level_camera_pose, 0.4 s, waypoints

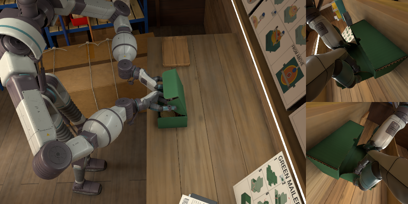R 41 1134 1043, 96 16 -21, 22 0 98, 0, tips 22 43 152, 34 61 154, 9 60 153. L 32 1139 1213, 94 18 28, -28 1 96, 0, tips 23 -45 152, 34 -63 154, 9 -62 153. Base. Camera 1278, -4 73 68, 100 5 0
R510784511596516479522500598000t500500500i500500500m500500500 L508785553594518528472501596000t500500500i500500500m500500500 B500500500

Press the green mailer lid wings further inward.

R507788510597515479522500598000t501515495i497490496m499496498 L505789553595516528472500596000t500485495i497511496m500502499
